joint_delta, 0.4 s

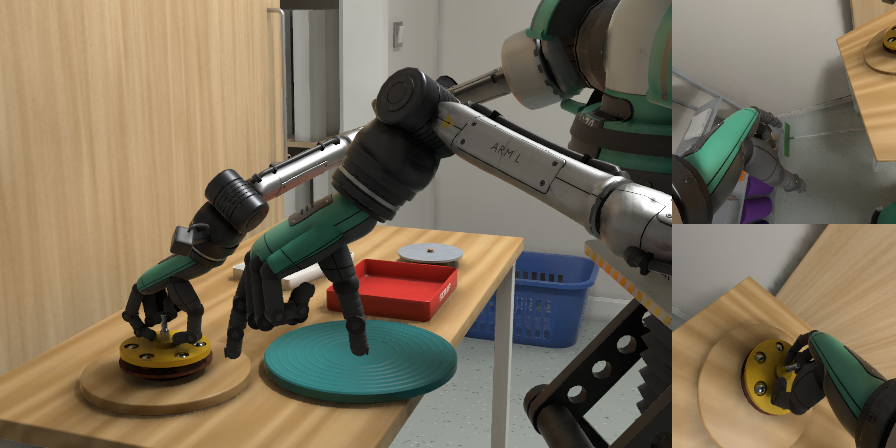R joints 66 38 -81 85 32 -70 81, 589 -196 848, -1 0 -100, 91 -41 -1, 14, tips 17 27 106, 18 67 107, 6 45 64, -10 43 56, -22 42 51. L joints 43 67 -43 136 45 -82 59, 422 199 1003, 0 0 -100, -100 0 0, 64, tips 15 7 124, 15 -100 125, 6 -44 74, -10 -40 66, -21 -39 60. Torso joints 306. Base. Camera 423 933 1292, -5 -97 -25, -100 5 -1

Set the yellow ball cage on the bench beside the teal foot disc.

R523515521535523459481486t500506498i501495498m500500500r500501500l500500500 L499500500500499501500500t500500500i500500500m500500499r500500500l500500500 B500500500
